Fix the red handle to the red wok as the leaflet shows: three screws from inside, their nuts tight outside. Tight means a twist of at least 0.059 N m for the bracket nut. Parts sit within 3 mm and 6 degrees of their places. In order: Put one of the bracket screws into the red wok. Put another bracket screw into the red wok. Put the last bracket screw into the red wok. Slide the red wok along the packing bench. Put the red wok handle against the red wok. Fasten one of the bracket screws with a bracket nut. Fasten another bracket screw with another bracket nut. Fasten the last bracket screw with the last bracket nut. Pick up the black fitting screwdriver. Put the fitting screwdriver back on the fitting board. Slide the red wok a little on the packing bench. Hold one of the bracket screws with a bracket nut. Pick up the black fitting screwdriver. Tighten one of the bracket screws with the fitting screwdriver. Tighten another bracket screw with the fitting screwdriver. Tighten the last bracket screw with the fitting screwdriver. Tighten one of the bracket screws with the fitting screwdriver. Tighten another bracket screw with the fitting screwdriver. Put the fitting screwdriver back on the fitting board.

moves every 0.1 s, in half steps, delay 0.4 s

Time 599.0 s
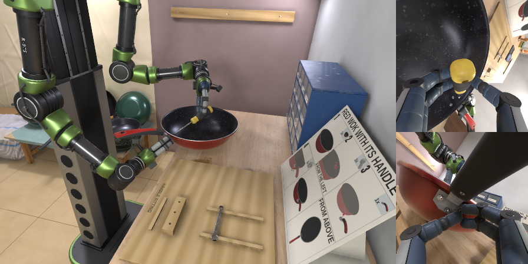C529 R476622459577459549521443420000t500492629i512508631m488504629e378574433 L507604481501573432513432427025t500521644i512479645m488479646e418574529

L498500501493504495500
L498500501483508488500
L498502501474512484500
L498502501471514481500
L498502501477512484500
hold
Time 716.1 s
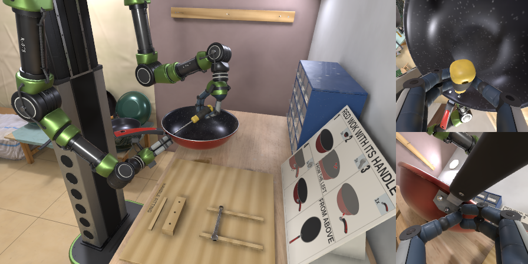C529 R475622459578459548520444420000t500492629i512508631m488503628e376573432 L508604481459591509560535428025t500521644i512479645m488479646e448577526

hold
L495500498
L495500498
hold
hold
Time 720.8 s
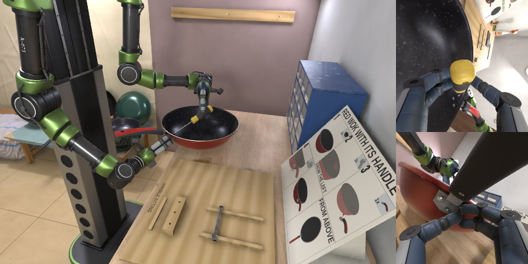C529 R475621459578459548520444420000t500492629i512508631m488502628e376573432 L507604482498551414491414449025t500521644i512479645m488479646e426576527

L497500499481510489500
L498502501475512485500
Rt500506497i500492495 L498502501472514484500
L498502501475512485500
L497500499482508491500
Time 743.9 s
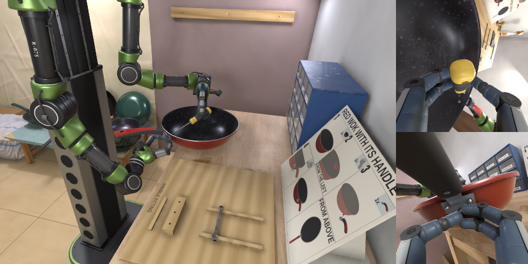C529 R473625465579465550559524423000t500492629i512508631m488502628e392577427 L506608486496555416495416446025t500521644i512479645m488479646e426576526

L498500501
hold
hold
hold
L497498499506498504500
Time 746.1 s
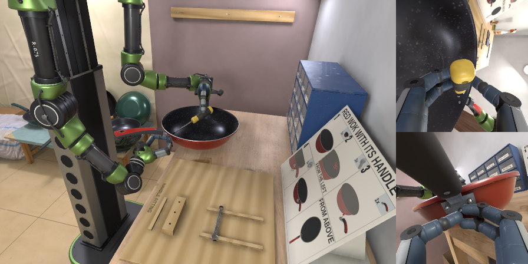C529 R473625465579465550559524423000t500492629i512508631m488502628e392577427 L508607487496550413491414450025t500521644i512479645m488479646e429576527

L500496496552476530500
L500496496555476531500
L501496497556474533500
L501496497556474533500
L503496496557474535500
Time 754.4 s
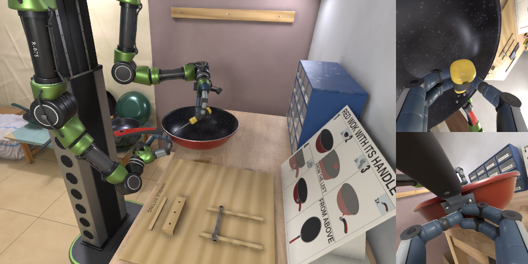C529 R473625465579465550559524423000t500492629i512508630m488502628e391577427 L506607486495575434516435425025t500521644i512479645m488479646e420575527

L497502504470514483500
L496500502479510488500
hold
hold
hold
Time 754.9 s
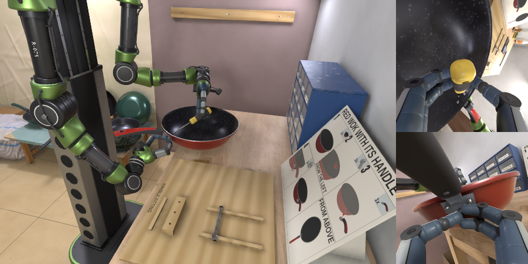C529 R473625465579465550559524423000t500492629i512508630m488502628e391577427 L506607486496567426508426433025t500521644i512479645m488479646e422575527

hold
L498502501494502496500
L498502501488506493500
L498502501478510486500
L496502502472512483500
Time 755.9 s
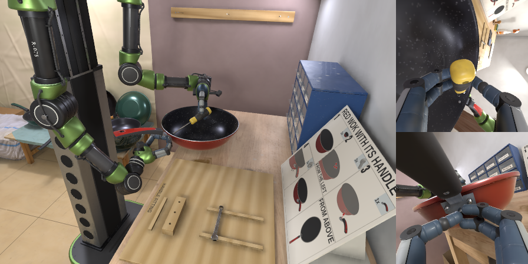C529 R473625465579465550559524423000t500492629i512508630m488502628e391577427 L506608486496550413491413451025t500521644i512479645m488479646e426576527

hold
hold
L497498499507496505500
L497498499516494510500
L496498497521490512500
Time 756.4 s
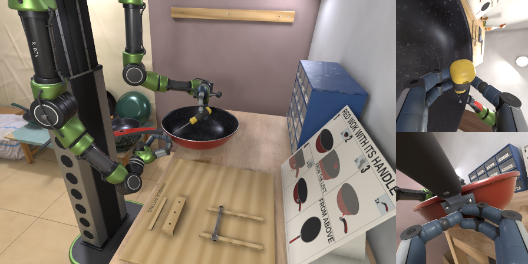C529 R473625465579465550559524423000t500492629i512508630m488502628e391577427 L506608486495540409483409461025t500521644i512479645m488479646e431577527

L497498499522490514500
L500496500516492510500
L504494503
L507494505
L508494507
L507496505
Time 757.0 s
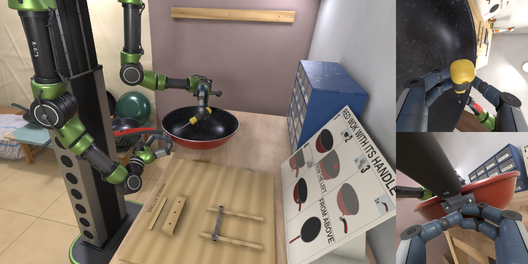C529 R473625465579465550559524423000t500492629i512508630m488502628e392577427 L506608486496548412489412453025t500521644i512479645m488479646e427576527

hold
hold
hold
L502496504
L505494506502500504500
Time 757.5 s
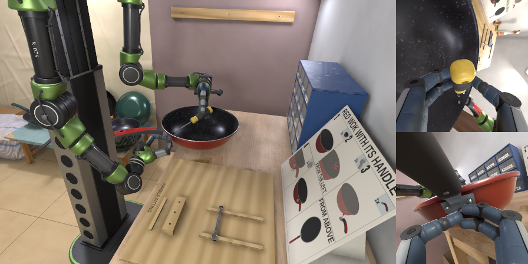C529 R473625465579465550559524423000t500492629i512508630m488502628e392577427 L507607487496552415493415448025t500521644i512479645m488479646e427576527

L510484506511496510500
Rt500503499i500492494 L512472506523492516500
Rt500501500i500497499 L512464506532486520500
Rt500499500i500501500m500501500 L510460506535484523500
Rt500498500i500502500m500502500 L510460506535482523500
Rt500496500i500504500m500504500 L512458506537482522500
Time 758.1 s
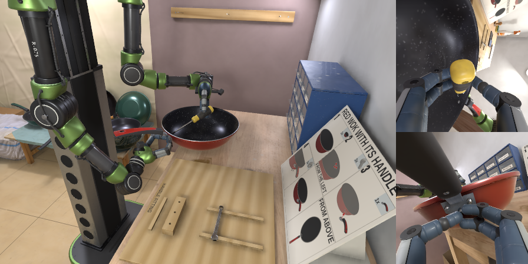C529 R473625465579465550559524423000t500492629i512508630m488502628e392577427 L508606487496553416495416447025t500521644i512479645m488479646e428576527

Rt500496500i500504500m500504500 L513458505537482522500
R497500499i500504500 L513460500535484521500
R491504495 L513468485518488514500
R482508491t500496500i500506500m500506500 L513476463498494505500
R473512486t500495500m500508501 L514482431479496497500
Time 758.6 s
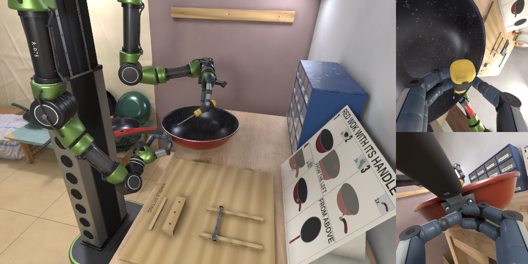C529 R473624465579465550559524423000t500490629i512509630m488504628e392577427 L511599489494571430513431429025t500521644i512479645m488479646e427576527

R469516482i500503501m500508502 L515482406464500495500
R464520480 L513482385455500495500
R465520479i500499500 L513480371452500497500
R473514486 L512480363451500499500
R485508492 L512480359450498502500
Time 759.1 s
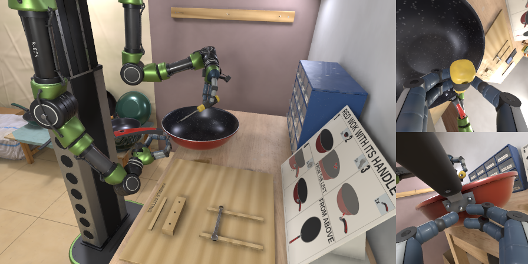C529 R471625464579465550559524423011t500485629i512516630m488511628e391577427 L514594484492577437524440424025t500521644i512479645m488479646e429576529

L511480357452496507500
R497500499 L513480356454494511500
L515482357460490515500
L518482358464486517500
L523486358470480521500
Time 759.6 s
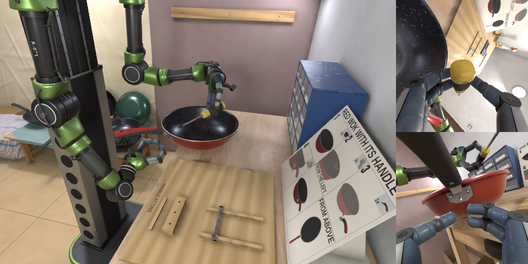C529 R466629461579465550559524423016t500483629i512516630m488515630e392577429 L517589458493554416523419446025t500521644i512479645m488479646e432577531

L524490357476476523500
L526496356484474528500
L526504356492472530500
L521516359503472534500
L512530359514474538500
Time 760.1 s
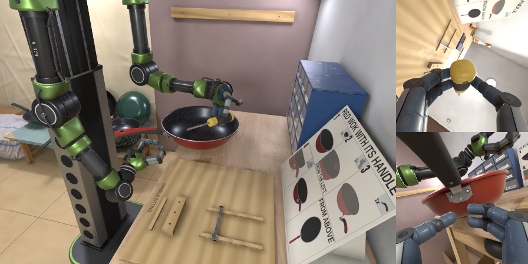C529 R466629461579465550559524423016t500483629i512516630m488515630e392577429 L521585429495529404534411471025t500521644i512479645m488479646e442577529

L502544361527478538500
L494554368536480538500
L494556381545480538500
L498554399549478536500
L510548424550474534500
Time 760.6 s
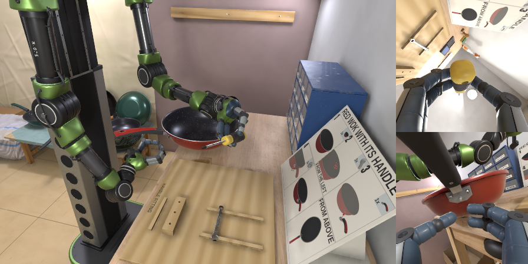C529 R466629461579465550559524423016t500483629i512516630m488515630e392577429 L527586400507525403556419483025t500521644i512479645m488479646e453576518

L521546448549472532500
L531546472547474533500
L536548492543476535500
L538552510542484535500i500523490
L537552522537488535500
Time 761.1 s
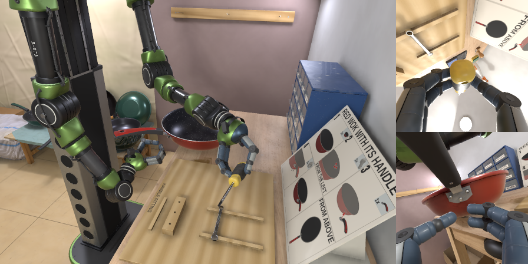C529 R465629461579465550559524423016t500483629i512516630m488515630e392577429 L527598376510553416578443474025t500521644i512479645m488479646e460570500

L532546529530494530500
L525542528521498525500
L513542514512500516500
L503546496
L497550484504500503500
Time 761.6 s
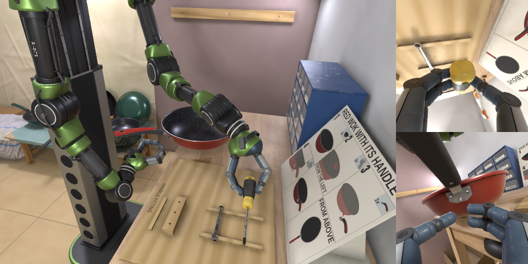C529 R465629460579465550559524423016t500483629i512516630m488515630e392577429 L534609374506578438592472473025t500521644i512479645m488479646e469562486

L492552479
L494544483
L495534489
L496526495
L496520500
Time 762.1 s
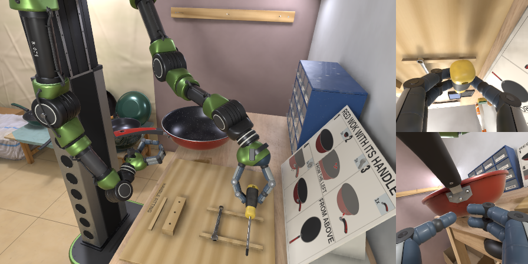C529 R465629461579465550559524423016t500483629i512516630m488515630e392577429 L537619376497584446595486472025t500521644i512479645m488479646e474557481

L496512502
hold
hold
hold
hold
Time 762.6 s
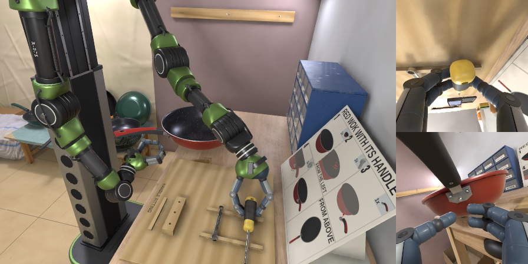C529 R465629460579465550559524423016t500483629i512516630m488515630e392577429 L536627373497584446595486472025t500521644i512479645m488479646e477552476

hold
hold
R500500500
hold
hold
R501500502
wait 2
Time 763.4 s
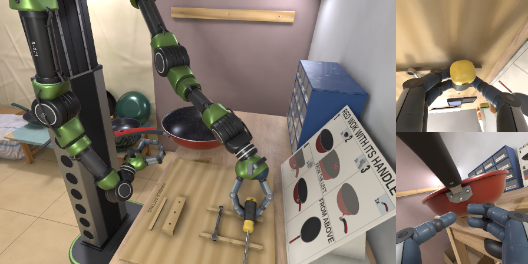C529 R465629461579465550559524423016t500483629i512516630m488515630e392577429 L536627373497584446595486472025t500521644i512479644m488479646e477551475

hold
L498498501
hold
hold
R498500501
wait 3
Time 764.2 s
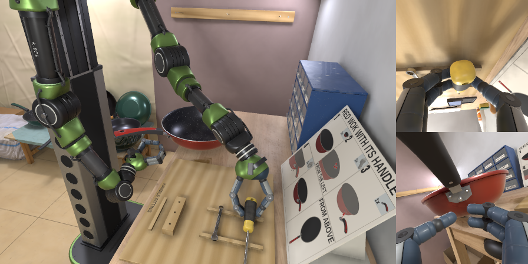C529 R466629461579465550559524423016t500483629i512516630m488515630e392577428 L536627373497584446595486472025t500521644i512479644m488479646e477551475

L499498503
L499498503500500500500t500481493i500516495m500517494
Lt500494499i500505499m500505499
Lt500501500i500499500m500499500
Lt500502500i500498500m500498500
Lt500502499i500497500m500496500
Lt500504500i500495501m500495500
Lt500507500i500490501m500493500
Lt500507501i500488502m500494500
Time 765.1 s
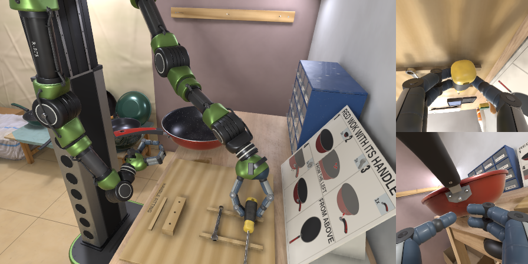C529 R466629460579465550559524423016t500483629i512516630m488515630e393577428 L537627373497584446595486472029t500524645i512478645m488478646e477551475

Li500487502
Li500488502
L497496504t500503500i500486502m500497500
L498482514t500502500i500486502
L497464526i500487502
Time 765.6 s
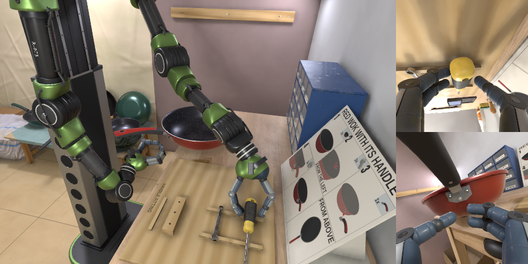C529 R466629461579465550559524423016t500483629i512516630m488515630e393577428 L537627373497584446595486472042t500531645i512473645m488470646e477551475

L499442536i500495501
L499428540i500506500
L500422542i500509499
L500422542i500509499
L502424541
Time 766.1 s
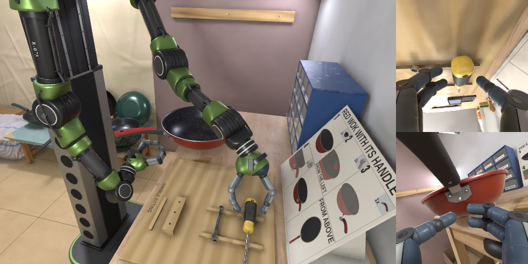C529 R466629460579465550559524423016t500483629i512516630m488515630e393577428 L537624375497584447595486472054t500534645i512457647m488467646e476554478

L499430536
L499450525
hold
hold
hold
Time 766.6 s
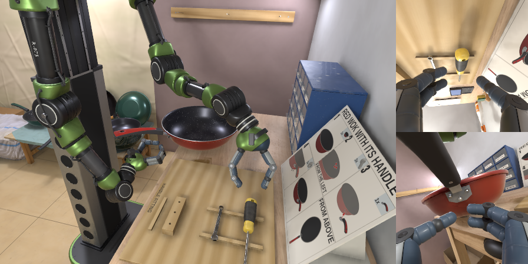C529 R466629460579465550559524423016t500483629i512516630m488515630e393577428 L537609383497584446595486472050t500534645i512466646m488467646e471562487

hold
R493514503489502501500t500495500i500505500m500506500
R487530504476506501500t500493500i500507500m500508500
R480542505467508500500
R477548507462508500500
R477548507462508500500
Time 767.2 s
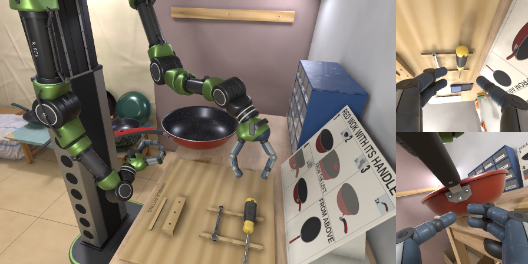C529 R466629460579465550559524423016t500483629i512516630m488515630e393577428 L537604385497584446595486472050t500534645i512467646m488467646e471563490

R479546508465508501500
R485532505474506501500
R493518503
hold
hold
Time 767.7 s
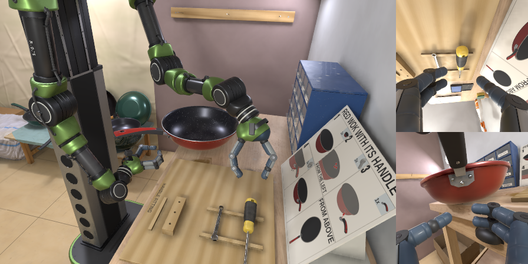C529 R462637461582476552555508417030t500476629i512523630m488523630e388576431 L537604385497584446595486472050t500534645i512467646m488467646e471563490

hold
hold
hold
hold
R497498504
hold
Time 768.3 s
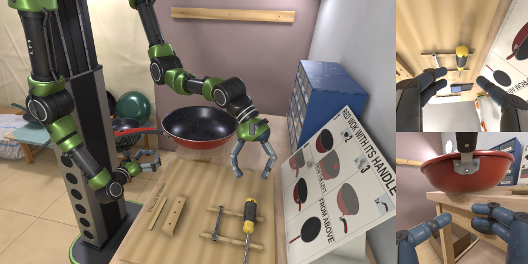C529 R461642462583482553553499415030t500476629i512523630m488523630e386575433 L537604385497584446595486472050t500534645i512467646m488467646e471563490

hold
hold
hold
hold
hold
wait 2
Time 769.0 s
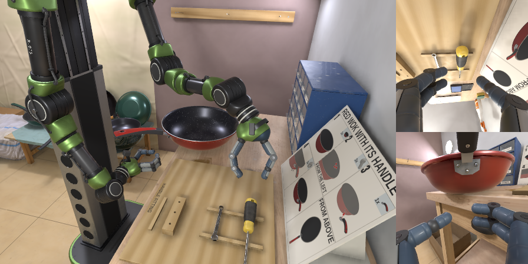C529 R461642462583482553553499415030t500476629i512523630m488523630e385575433 L537604385497584446595486472050t500534645i512467646m488467646e471563490

hold
hold
hold
hold
hold
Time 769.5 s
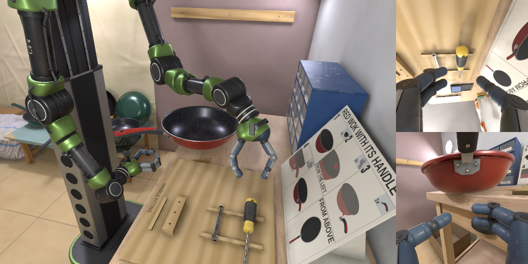C529 R461642462583482553553499415030t500476629i512523630m488523630e385575433 L537604385497584446595486472050t500534645i512467646m488467646e471563490

done
